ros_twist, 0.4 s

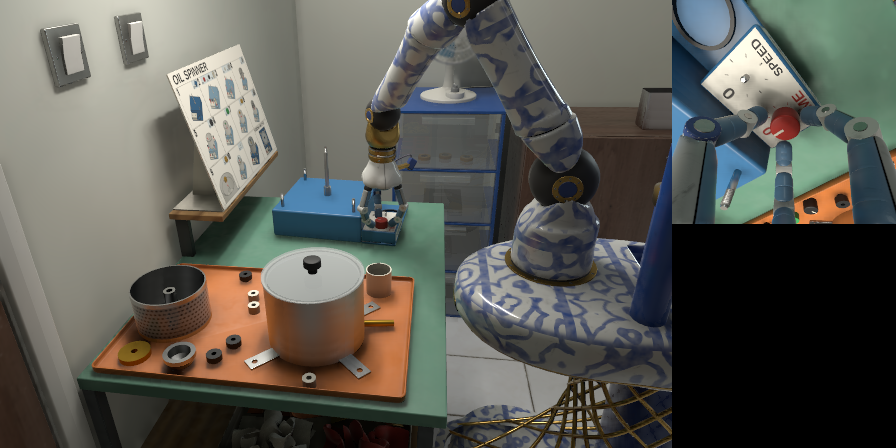R 395 -202 60, 2 -3 -100, -28 96 -3, 37, tips 0 -27 147, 23 13 146, -23 13 146. Base. Camera 280 899 594, 18 -88 -44, -98 -18 -4

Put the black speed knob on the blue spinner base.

twist: {linear: {x: 0.044, y: 0.074, z: 0.099}, angular: {x: 0.09, y: 0.04, z: -0.47}}
gripper: {position: 0.036}
thumb: {thumb_x: 0.000, thumb_y: 0.003, thumb_z: 0.000}
index: {index_x: -0.003, index_y: 0.000, index_z: 0.000}
middle: {middle_x: 0.000, middle_y: 0.000, middle_z: 0.000}
cmd_vel: {linear: {x: 0.000, y: 0.000}, angular: {z: 0.000}}
